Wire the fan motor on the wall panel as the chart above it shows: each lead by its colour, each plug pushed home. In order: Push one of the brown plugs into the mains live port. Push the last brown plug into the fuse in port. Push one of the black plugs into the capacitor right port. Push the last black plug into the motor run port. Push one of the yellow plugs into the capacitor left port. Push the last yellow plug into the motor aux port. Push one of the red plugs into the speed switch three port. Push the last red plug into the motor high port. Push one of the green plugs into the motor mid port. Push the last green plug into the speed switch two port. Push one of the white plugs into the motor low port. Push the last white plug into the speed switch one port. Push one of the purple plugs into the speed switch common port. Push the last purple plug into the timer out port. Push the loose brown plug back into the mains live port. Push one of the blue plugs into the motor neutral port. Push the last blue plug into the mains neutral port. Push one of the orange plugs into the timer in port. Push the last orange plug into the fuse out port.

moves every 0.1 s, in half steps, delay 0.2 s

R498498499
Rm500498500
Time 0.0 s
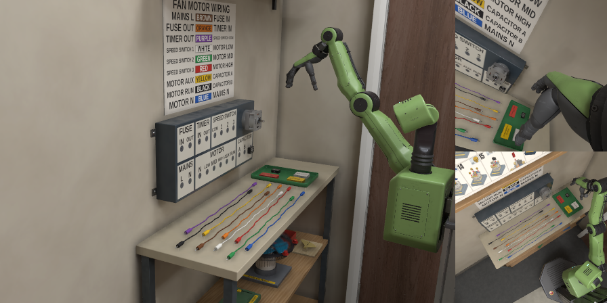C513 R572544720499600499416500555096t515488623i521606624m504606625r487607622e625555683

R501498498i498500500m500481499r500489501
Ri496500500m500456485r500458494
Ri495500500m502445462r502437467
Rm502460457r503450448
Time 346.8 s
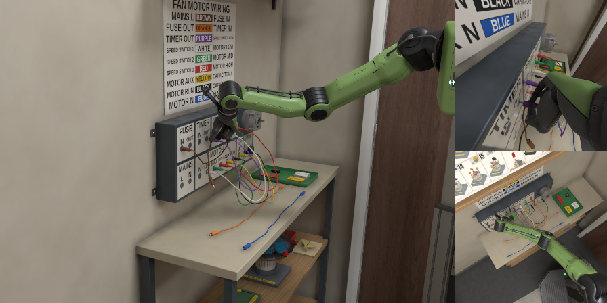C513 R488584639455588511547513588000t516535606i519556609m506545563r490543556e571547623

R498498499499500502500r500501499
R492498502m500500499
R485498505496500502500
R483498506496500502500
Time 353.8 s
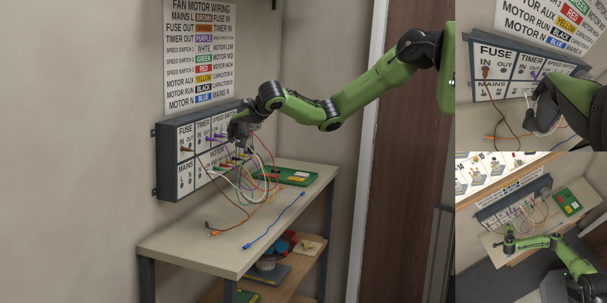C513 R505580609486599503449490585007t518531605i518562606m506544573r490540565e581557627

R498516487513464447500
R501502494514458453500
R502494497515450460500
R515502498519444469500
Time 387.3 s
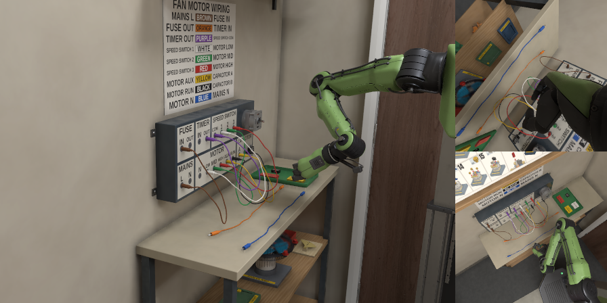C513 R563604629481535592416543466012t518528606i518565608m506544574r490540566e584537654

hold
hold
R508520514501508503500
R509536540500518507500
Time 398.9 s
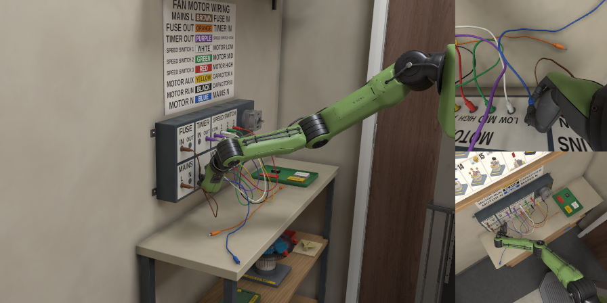C513 R481612630456513589492598482001t518536606i518558608m507545563r490542556e569566611

Ri504481487m500501500
Rm500500499
R501498503499500502500r500501499
R497498505
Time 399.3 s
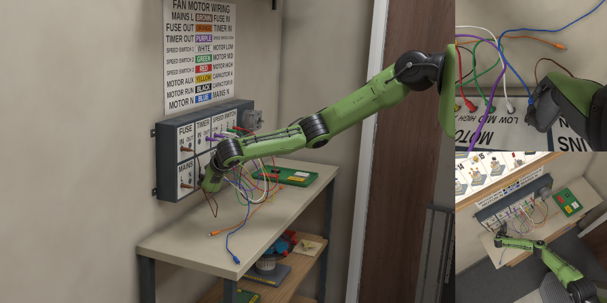C513 R481612630456513589492598482000t518536606i518558608m507545564r490542556e569566611

R494498506
R494498506
R497498505499500502500
hold
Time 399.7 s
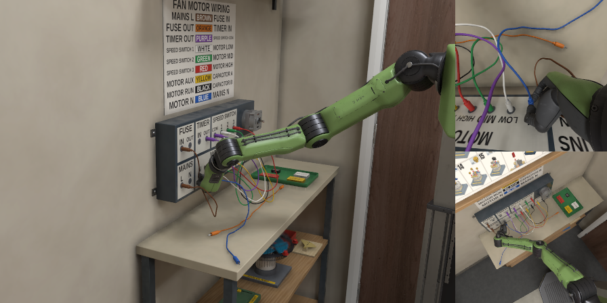C513 R480612630456513589491598481000t519536606i518558608m507545563r490543556e569566611

R501496503500500500500
R503496502
hold
hold
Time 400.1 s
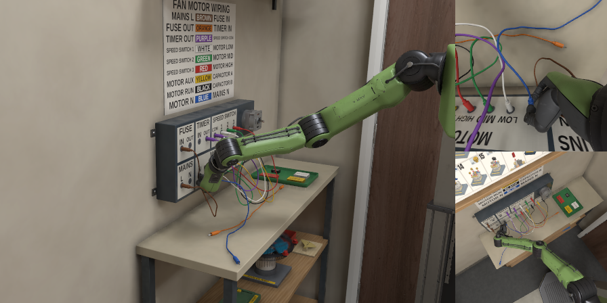C513 R480612630456513589491598481000t519536606i518558608m507545563r490543556e569566611

hold
Rt501515491i503486491m500500502r500499502
Rt500504497i501496497m500499507r500497506
Rt499496501i500504500m500500508r500498506
Rt499494501i499505500r500498507
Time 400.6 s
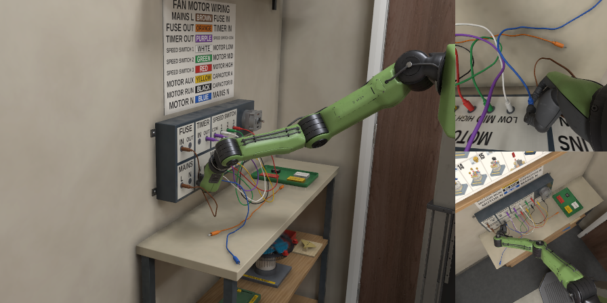C513 R480612630456513589491598481000t519536606i518558608m507545564r490543556e569566611

Ri499506501m500500502r500499505
Rt499497500i499503500m500499503
Rr500500502
R508500498i500499500
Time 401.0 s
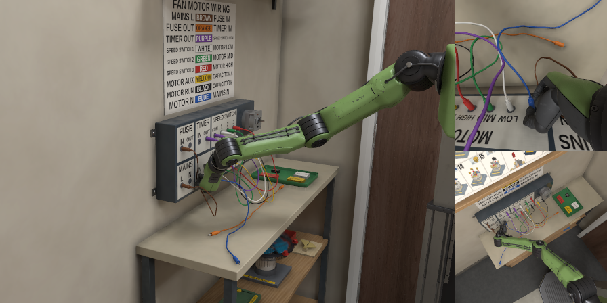C513 R480611631456513589491598481008t518531607i518563608m507544571r490540564e569566611

R514502497503500499500t500501500
R518504497t500504500i500496500
R515502498t500505500i501495500
Ri501495500
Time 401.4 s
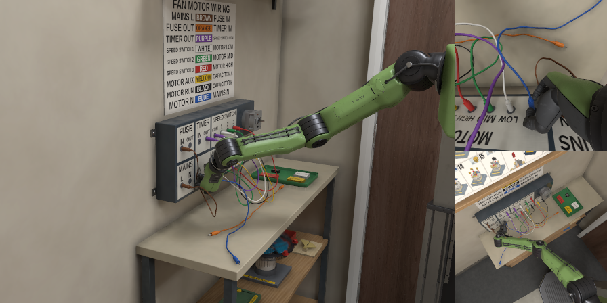C513 R481612630456513589491598482007t517531607i518563608m507543574r490540566e570567612

Rt500498500i501495500
Ri500495500
Rt501503498i501496498r500500499
Rt501513493i502490493m500500498r500500497
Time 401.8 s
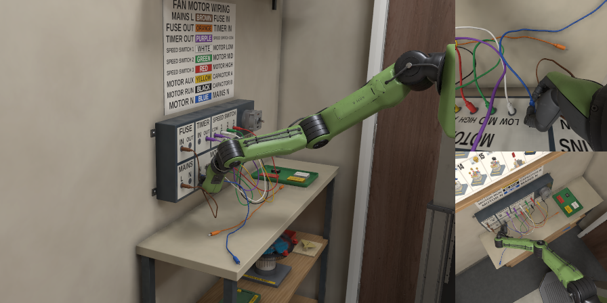C513 R482612630456512589491598482002t517534607i519558608m507543574r490540566e570567612

Rt503521488i504484488m500500497
Rt503521488i504482487m500500497r500500497
Rm500500497r500500497
R503496499m500500497r500500497
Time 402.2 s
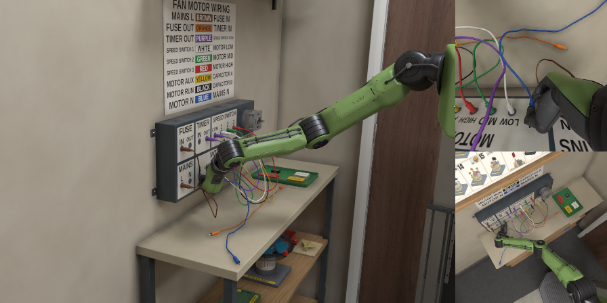C513 R482612630456512589491598482001t517534606i519556608m507543572r490540564e570567612

R499496502t503521487i505481486m500500497r500500497
R492496505497500501500m500500497r500501497
R489496507
R484498511m500500497r500501498
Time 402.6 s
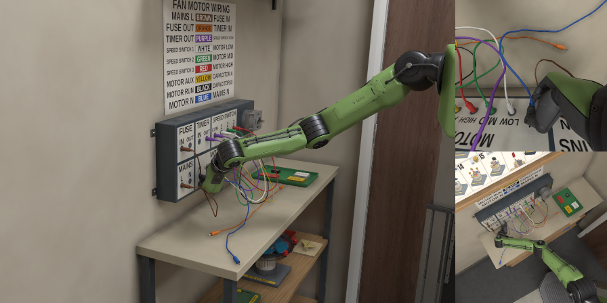C513 R482612630456513589492598482000t518535606i519556608m507544568r490540560e569566611

R480498514496498502500
R480496514
R487498513499500502500i504481487m500501498r500501499
hold
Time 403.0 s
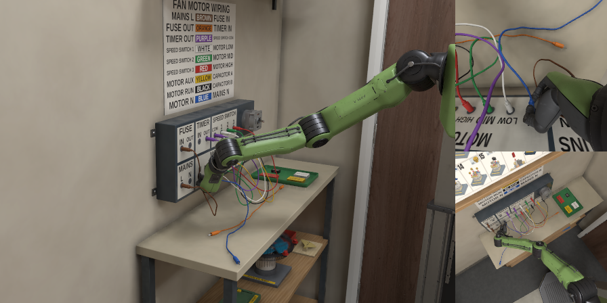C513 R479612631456514589491598480000t520534606i519556607m507544565r490541557e568565609

R498498508
R503498507502500501500
R504498505
hold
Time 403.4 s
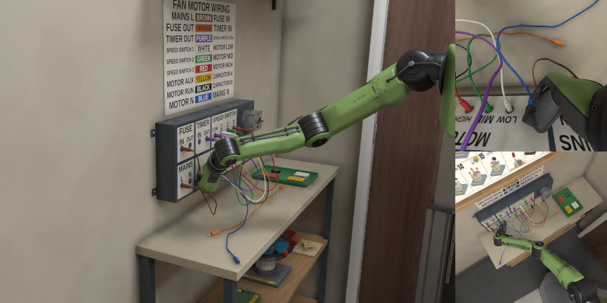C513 R479612631456514589490597480001t521534606i519556607m507545563r490542557e568565609

hold
R507498504501500498500
R511498502r500501499
Rt499515491i503486491m500500502r500500501
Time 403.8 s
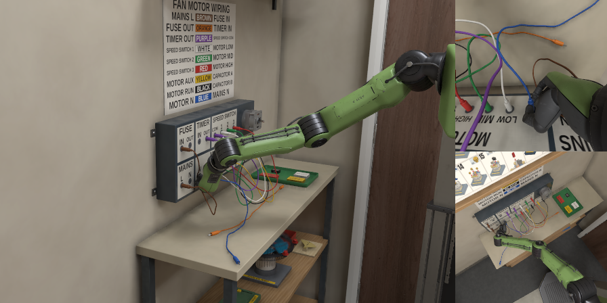C513 R479612631456514589490598480001t521535606i519556607m507545563r490542556e568566610

Rt498505497i500498497m500499507r500499505
Rt497497501i499506500m500498508r500497509
Rt497495501i499507500m499500506r500498508
R507500500500500500500i499507500m499500503
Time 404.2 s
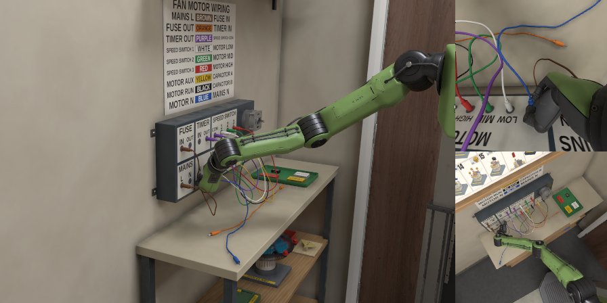C513 R479612631456513589491598481000t520535606i518556608m507544566r490542558e568566611

Rt500497500i500503500m500500502
R505498499t500500499m500500502
R507496497t501498499i500501500m500500502
R514494480t500498499
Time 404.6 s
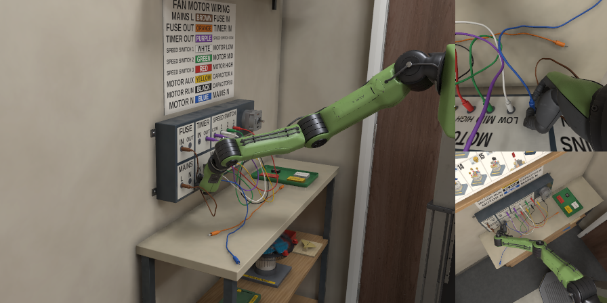C513 R480612631456513589491598481009t517530607i518564608m506543572r490540566e569566611

R525492462498502499500t500498500
R537494454499502497500
R544494459501502498500
R549498462501502503500
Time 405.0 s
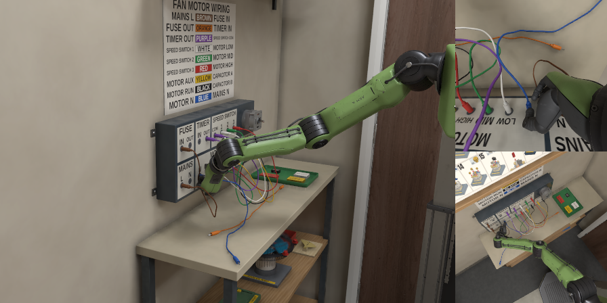C513 R482612627457514589491598480011t517529606i518565608m506543574r490540566e569567611

R550500460497504510500
R548504454487506525500
R544506450476508539500
R539506451465510547500
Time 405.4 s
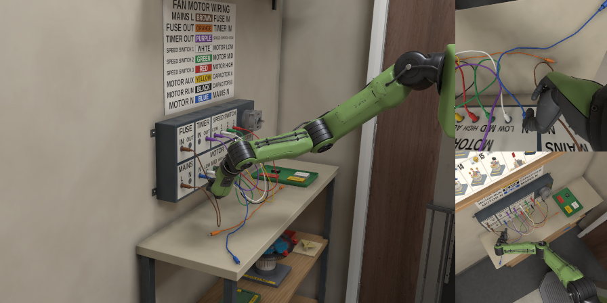C513 R492611617458514590486597478011t517528606i518565608m506543574r490540566e576572616

R530506455459510548500
R523508458454508545500
R520508459452508541500
R519508460448508536500
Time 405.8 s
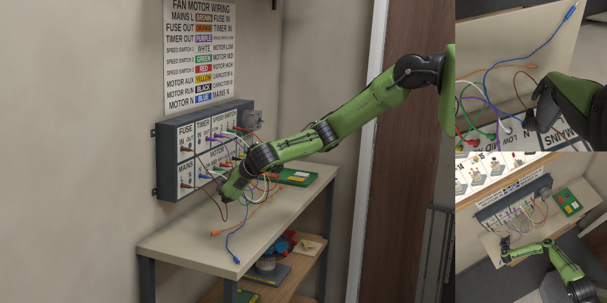C513 R499612609458521588458581460011t517528606i518565608m506543574r490540566e580572623

R515508463446506531500
R515508463447506526500
R516508465446506519500
R515510467447506515500
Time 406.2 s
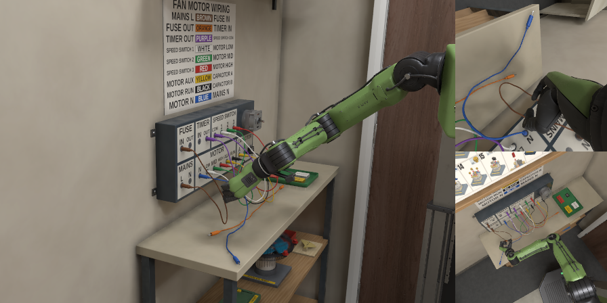C513 R503613601454541579437547438011t517528606i518565608m506543574r490540566e583566634

R514510469447506510500
R511510474455504505500
R510510480464504502500
R508508486479502499500
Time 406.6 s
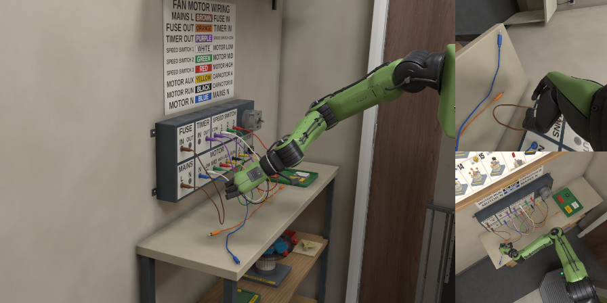C513 R505614594451563560430513430011t517528606i518565608m506543574r490540566e582557642

hold
hold
R505506499
hold
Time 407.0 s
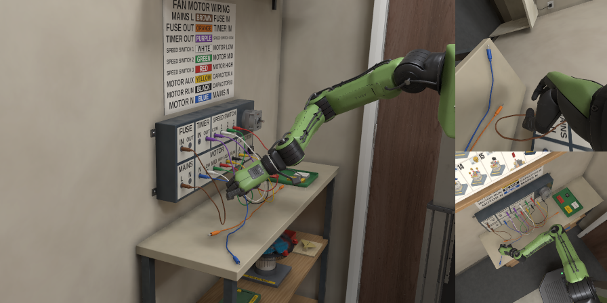C513 R505615591451572550429500430011t517528606i518565608m506543574r490540566e581552644

B500500505
B500500519
B500500537
R501506494 B500500552
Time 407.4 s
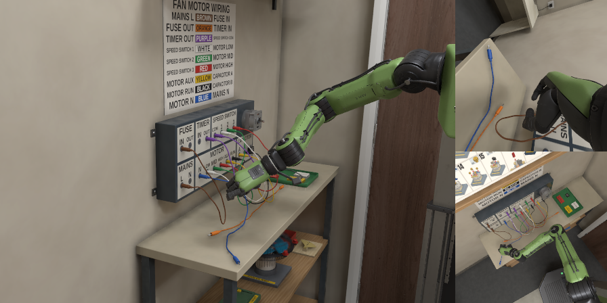C513 R505615591451572550429501429011t517528606i518565608m506543574r490540566e581552643

B500500557
B500500552
B500500538
B499500519
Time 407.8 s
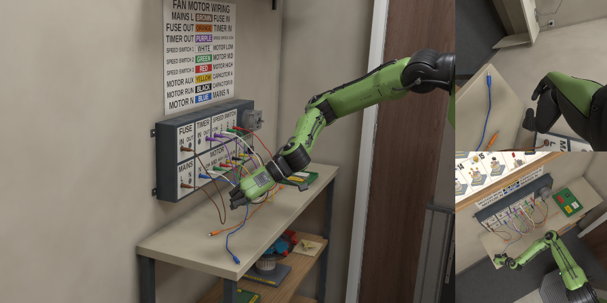C513 R506615564444571542441500419011t517528606i518565608m506543574r490540566e571555625

hold
R500496500
hold
hold
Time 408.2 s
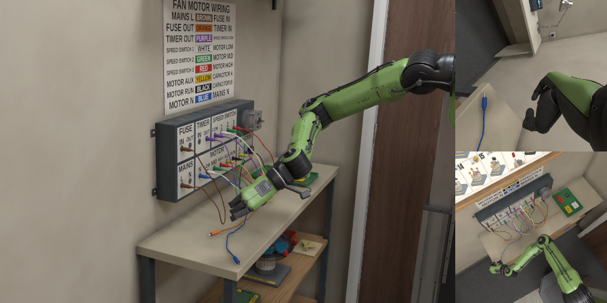C513 R507616555442571539445501416011t517528606i518565608m506543574r490540566e570555621

hold
hold
hold
hold
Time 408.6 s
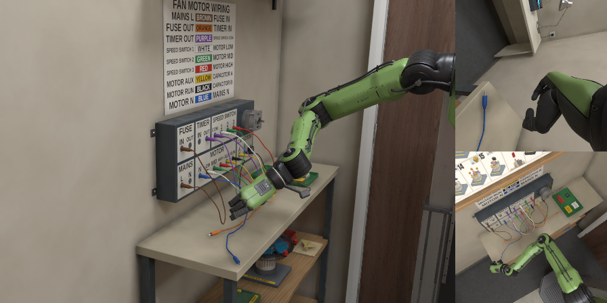C513 R506616556442572539445501416011t517528606i518565608m506543574r490540566e570554622

hold
R496502495
R497508493e493490503
R499520495e493504503
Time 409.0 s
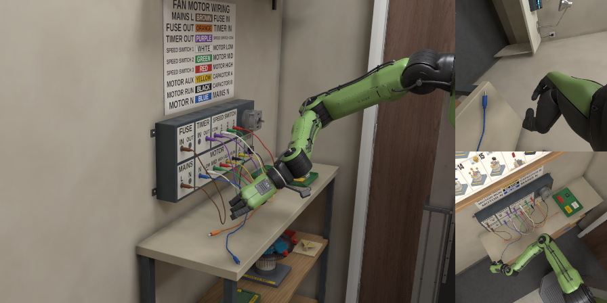C513 R507616556442572539445500416011t517528606i518565608m506543574r490540566e570554622

R498536496e495520504
R496550495e498534503
R496556495e499540502
R496554495e498536503
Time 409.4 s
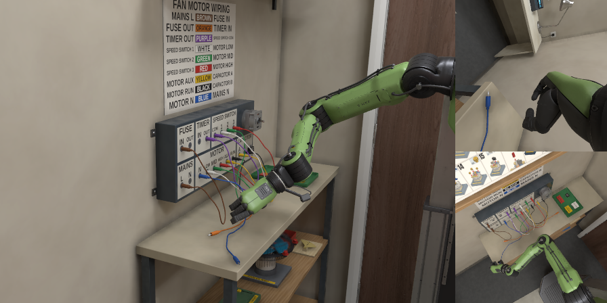C513 R507620556442572539445501416011t517528606i518565608m506543574r490540566e570559622

R496546495e492528505
R498544496e492526505
R498544496e491524507
R498536496e487514506
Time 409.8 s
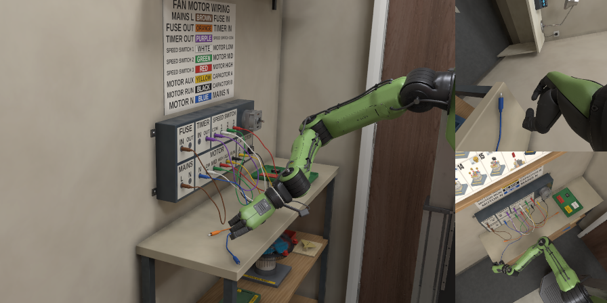C513 R507631556442572539445501416011t517528606i518565608m506543574r490540566e571570622

R496520495e487500506
hold
hold
hold
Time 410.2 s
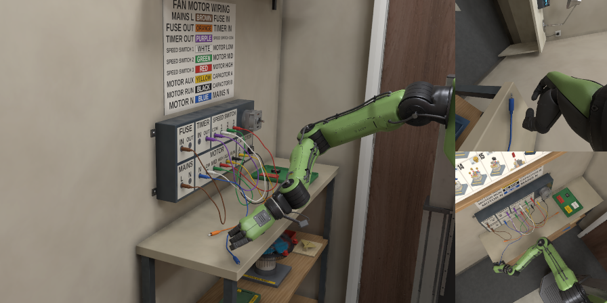C513 R507638556442572539445500416011t517528606i518565608m506543574r490540566e569577622

hold
R496504495498500499500
R494510494489500496500
R491518495477500491500
